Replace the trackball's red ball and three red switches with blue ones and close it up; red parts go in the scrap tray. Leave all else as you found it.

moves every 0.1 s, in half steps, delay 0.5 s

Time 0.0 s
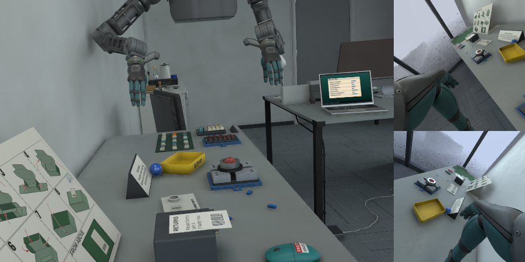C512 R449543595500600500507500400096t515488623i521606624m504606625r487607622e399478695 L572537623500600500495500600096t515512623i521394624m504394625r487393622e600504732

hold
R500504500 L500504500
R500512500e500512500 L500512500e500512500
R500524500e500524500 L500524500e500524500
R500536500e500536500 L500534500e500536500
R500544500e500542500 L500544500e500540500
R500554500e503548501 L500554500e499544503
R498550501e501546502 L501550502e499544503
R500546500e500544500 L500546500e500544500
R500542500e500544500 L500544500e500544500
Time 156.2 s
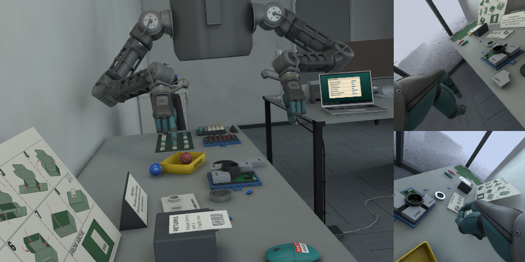C512 R476567532500600500506500400000t532578594i529610622m505540564r490538559e411534620 L579567563500600500495500600008t515469624i516437625m506457574r490460566e649519646

L498498497
L499498496
hold
hold
L500500500
hold
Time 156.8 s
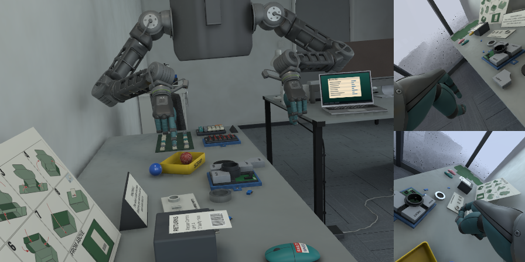C512 R476567532500600500506500400000t532578594i529610622m505540564r490538559e411534620 L580567563500600500494500600008t515469624i516437625m506457574r490460566e649518646

Lt500503501i499496501
Lt500514503i499483503
Lt500529502i499469501
Lt500537499i500465498
Lt501530496i501474495
Li501487497
hold
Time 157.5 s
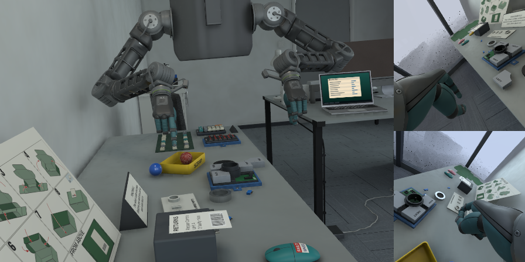C512 R476567532500600500506500400000t532578594i529610622m505540564r490538559e411534620 L579567563500600500494500600008t515470624i515436625m506457574r490460566e649519646

hold
Lt500501500
hold
Rt500498503i499500500
Rt499483517i495499501m500500502
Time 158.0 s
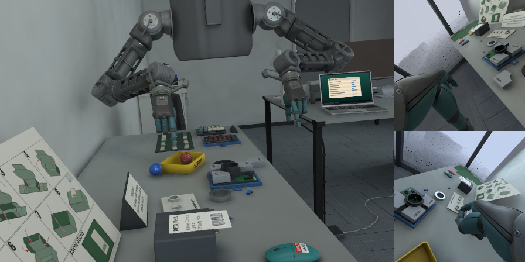C512 R476567532500600500506500400000t532578594i529610622m505540564r490538559e411534620 L579567563500600500494500600069t515510623i515396624m506457574r490460566e649519646

Rt493450532i491497502m500501505r500501502
Rt488423527i491496502m501502507r500501504
Rt486433514i492496501m501501506r500501505
Rt488452498i495498500m501502505r500501505
Ri497499500m500502504r500502504
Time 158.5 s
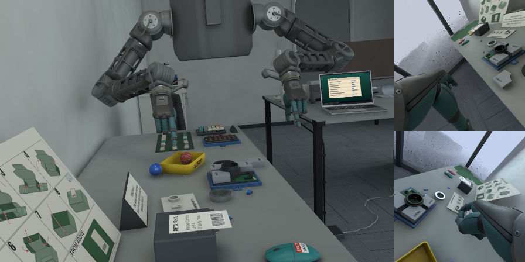C512 R476567532500600500506500400000t532578595i529610622m505540564r490538559e411534620 L579567563500600500494500600072t515513623i515395624m506457574r490460566e649519646

hold
Rr500501501
hold
hold
hold
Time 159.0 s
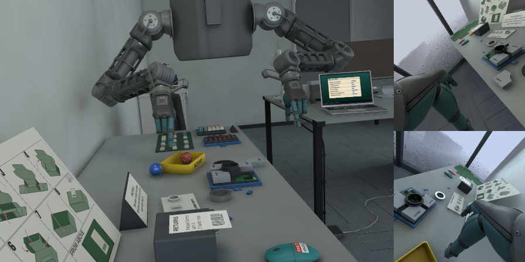C512 R476567532500600500506500400061t519498626i517606623m506542572r490539564e411534620 L579567563500600500494500600072t515512623i515395624m506457574r490460566e649519646

hold
Rt499518502i499482502 L491504487500502500500t500488501i500511501
L482510469500504500500
Rt500516501i500484501 L467516447500508500500t500487501i500513500
Rt500511500i500489500 L459520431500512500500t500490496i500513489
Rt500512500i500488500 L451524420500514500500t500489490i500514484
Rt500514500i500488500 L446526413500516500500t501487483i501511484
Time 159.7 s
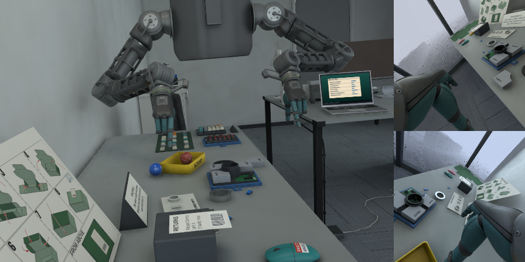C512 R476567532500600500506500400071t516488623i516605624m506544575r490540566e411534620 L579567563500600500495500600071t515512623i515395624m506457574r490460566e649519646

Rt500511500i500488500 L444526410498516501500t500491486i501510492
Rt500509500i500488500 L443526408498516501500t501489491i501506497
Rt500509500i500489500 L444528410500516500500t500491497i500505500
Rt500509500i500494500 L444528410500514500500t500499499i500502499
Rt500502499i500496499 L444528410497514499500t500499499i501505499m500500498r500500498
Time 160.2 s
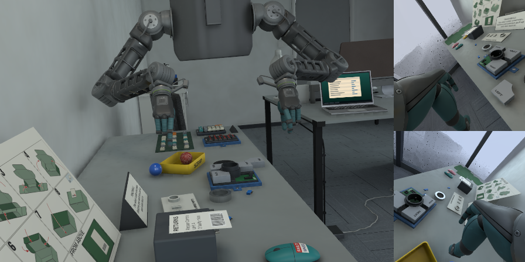C512 R476567532500600500506500400034t515513625i515579626m506544575r490540566e411534620 L569572547500600501504499600038t516491618i516420613m506457574r490460566e639528635

Rt501506498i501492498m500500498r500500498 L444526410497516499500t500499500i500502500m500499500r500500501
Rt500502499i500497499m500500499r500500499 L445528411498516501500r500500501
Rt501506499i501495499m500500498r500500499 L446528409498516501500t500499500i500501500m500500501r500500501
Rt501508498i501494498m500500497r500500497 L444528410500514500500t501499500i500499500m500500501
L445526411500514500500
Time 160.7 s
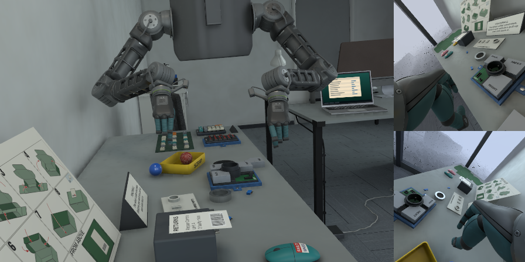C512 R476567532500600500506500400012t515527625i515565626m506544575r490540566e411534620 L554579523500600501518499598022t516480607i517428608m506457574r490460566e621534617

Rt499495501i499505501m500500502r500500502 L451528420498514501500t500499500
Rt499494503m500500502 L459530431498512501500
Rt499494502i499508502m500500502r500500503 L473532456498508501500
Rm500500501 L487532480
L501528497
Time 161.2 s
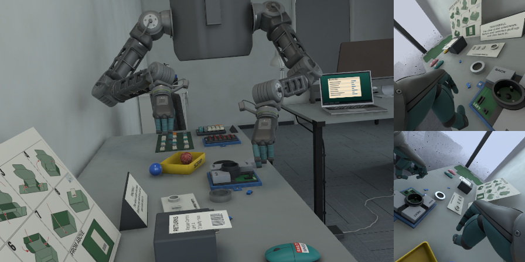C512 R476567532500600500506500400000t516535622i517556623m506544571r490541564e411534620 L539586500500600501531499595019t517478607i517430608m506456574r490460566e600530599

L503516501
hold
hold
hold
hold
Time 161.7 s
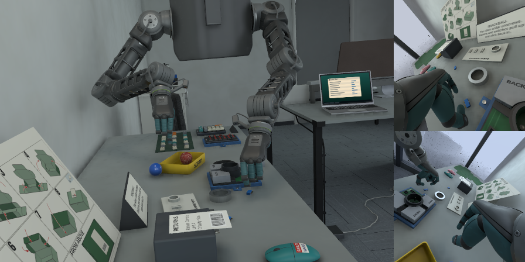C512 R476567531500600500506500400008t515530624i516563625m506544574r490540566e411534620 L531594487500600500539500592019t517477607i517429608m506456574r490460566e580520587

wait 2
L498504501
L497508502
L494510502e496494493
L494510502
L497510499502498499500
L496512501
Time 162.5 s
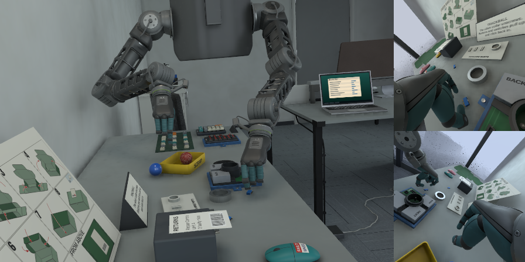C512 R476567532500600500506500400009t515530624i516563625m506544574r490540566e411534620 L532595487500600500538500592019t517477607i517429608m506456574r490460566e578520587

L496512501
L498512501
L498512501
L497512499
L499512498
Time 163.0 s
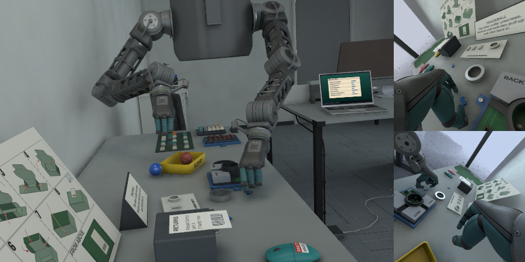C512 R476567532500600500506500400009t515530624i516563625m506544574r490540566e411534620 L531598488500600500538500593019t517477607i517429608m506456574r490460566e577519587

hold
L500500500
L502500503
hold
hold
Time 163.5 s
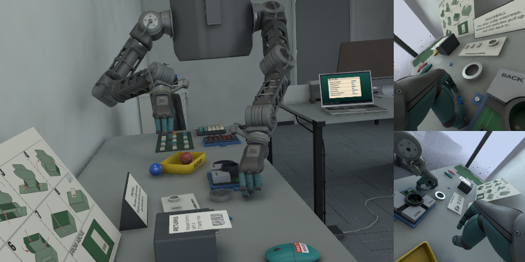C512 R476567532500600500506500400009t515530624i516563625m506544574r490540566e411534620 L530601488500600500538500593019t517477607i517429608m506456574r490460566e573518586

hold
hold
Lt501496500i500503501
L502500499t501495500i501504501
L503502498i501505501
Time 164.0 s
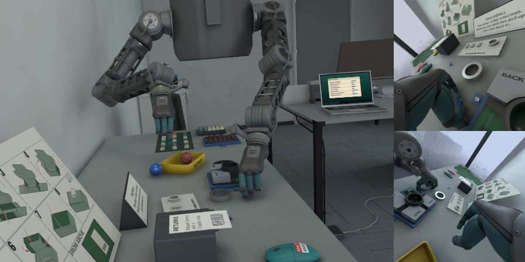C512 R476567532500600500506500400009t515530624i516563625m506544574r490540566e411534620 L530601488500600500538500593019t517477606i517430607m506456574r490460566e572518586

L502502499t500497500i500505500
Li500505500
Li500505500
Lt500498500i500505500
Lt500497500i500505501
Lt500499499i500501499m500500499
Lt501497498i501502498m500500497r500500497
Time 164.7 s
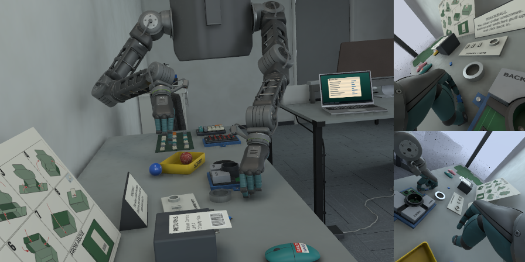C512 R476567531500600500506500400009t515530624i516563625m506544574r490540566e411534620 L530601487500600500538500593011t517472607i518435608m506456574r490460566e571517586

hold
Lt501496499i501505499m500500497r500500497
Lt500497499m500500497r500500497
Lm500500497r500500497
Lm500500497r500500497
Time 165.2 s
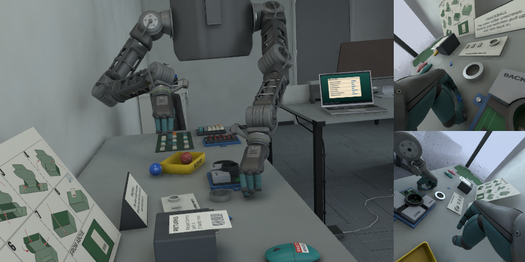C512 R476567531500600500506500400009t515530624i516563625m506544574r490540566e411534620 L530601487500600500538500593008t517471607i518439608m506456574r490460566e571517586

hold
Re514516510 Lm500500497r500499498
Re534534523
Re549544530
Re554542531 Lt499497498m500499498r500499499
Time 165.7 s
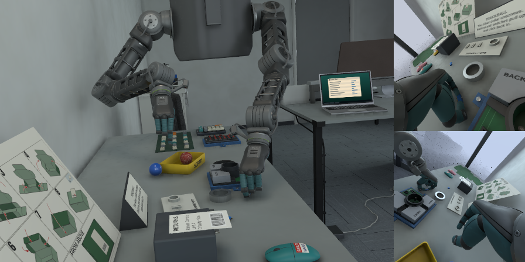C512 R476567532500600500506500400009t515530624i516563625m506544574r490540566e411534620 L530601487500600500538500593007t518470607i518439608m506456569r490460561e572517586

Re559540530
Re563538530
Re549528523
hold
R498500501
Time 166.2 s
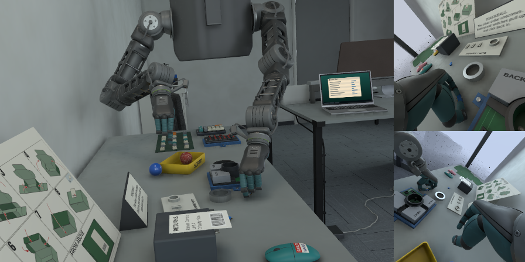C512 R476567531500600500506500400009t515530624i516563625m506544574r490540566e417539624 L530601487500600500538500593007t518469607i518439608m506456566r490459558e572517586

hold
hold
L501500502
L500490500
R503500501500498500500 L501474502e539508500
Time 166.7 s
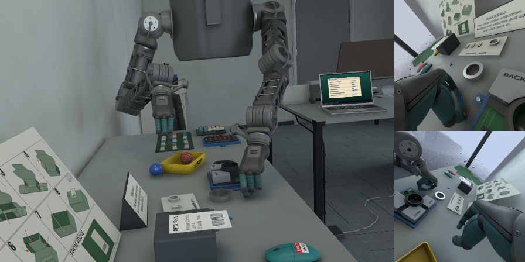C512 R476567531500600500506500400009t515530624i516563625m506544574r490540566e429547630 L530601487500600500538500593007t518469607i518439608m506455564r490458558e571517586

R511496502497490499500 L499454503498500501500e557510503
R522492504496478498500 L501442509498498501500e565512507
R533488509494464499500 L495442532502490506500e573522519
R542484513492454498500 L490448557505484511500
R553478515489444495500 L489454577507480524500
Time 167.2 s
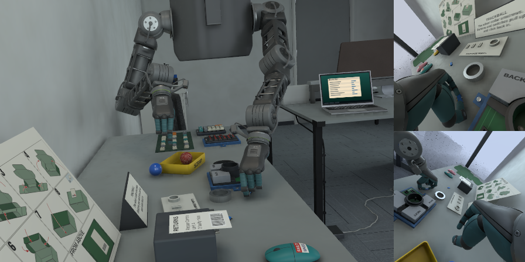C512 R476567532500600500506500400009t515530624i516563625m506544574r490540566e429547630 L530600487500600500538500593007t518469607i518439609m506455564r490458558e573517586

R562476516488434493500 L488456590509476542500e577560571
R564474517487430492500 L491460595511474555500
R566476519489428491500 L491462595510476565500
R566474516492428488500 L492464592509478571500
R565474514494428487500 L490468593506478573500
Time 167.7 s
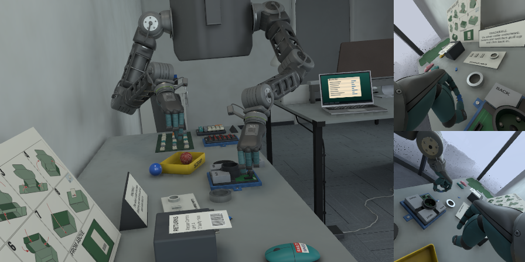C512 R484564533502600495534494406009t515530624i516563625m506544574r490540566e426545629 L529586496494600502530500595007t518469607i518439609m506455564r490458558e590523589

R565474514493428486500e518486447 L489468592503478573500
R565474514494428484500e534490443 L488470590501480569500t500498499i501506497
R565478514497432485500 L489474580499488563500
R560482510498436487500 L490478567498494554500
R541500507499456491500 L492482549497498543500
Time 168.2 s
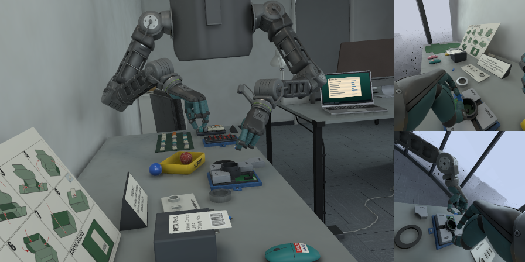C512 R502558537515598490582482445009t515530624i516563625m506544574r490540566e419540622 L525575520444583504508501600007t518469607i518439609m506455564r490458558e609537612

R519518504499478496500 L495488535498498530500
R504524502502494499500 L496494519500498517500
R498516501 L497498509498500508500
L498498501
hold
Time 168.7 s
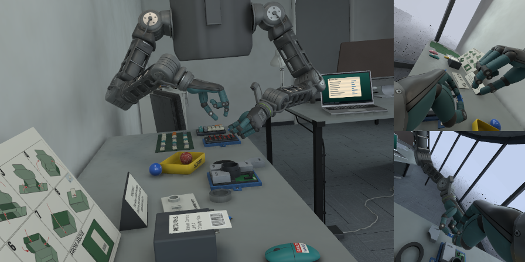C512 R518552541530595500595470501009t515530624i516563625m506544574r490540566e427536607 L522567541409542495495500600007t518469607i518439608m506455564r490458558e617544638

R500500500
hold
hold
R503504508497502499500
R505510518496504498500
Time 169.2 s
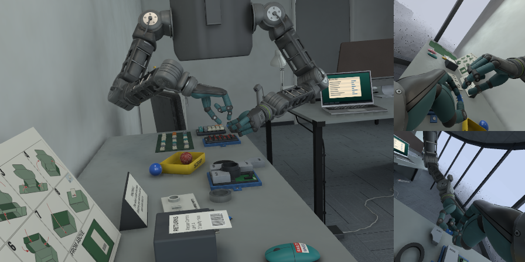C512 R520556541531595502595469506009t515530624i516563625m506544574r490540566e430537605 L521565544405531494494501600007t518469607i518439608m506455564r490458558e622543641

R507516522495506496500
R508520516
R508520509
R507518503 L500500500
R504512499
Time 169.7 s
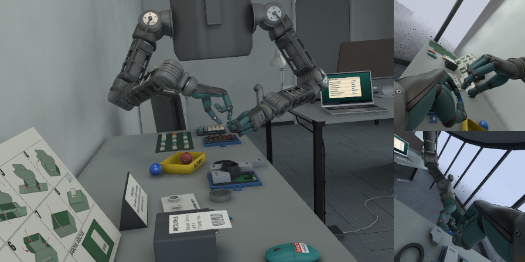C512 R520556542532595500595468505009t515530624i516563625m506544574r490540566e430537606 L521565544405531494494501600007t518469607i518439608m506455564r490458558e622543641

hold
hold
hold
hold
Rt500504500i500497500
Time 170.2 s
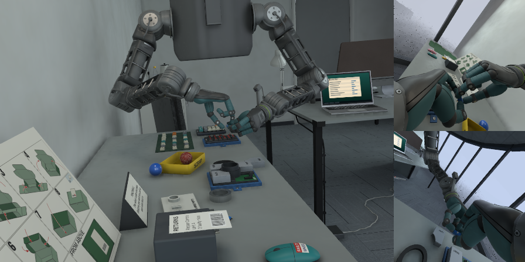C512 R522561545533594498594467503009t515530624i516563625m506544574r490540566e429539610 L521565544405532494494501600007t518469607i518439608m506455564r490458558e622543641

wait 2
Rt500504500i500497500
hold
Rt500503500i500497500
Rt499503500i500497500
Rt499504500i500497500
Rt500499500i501497500
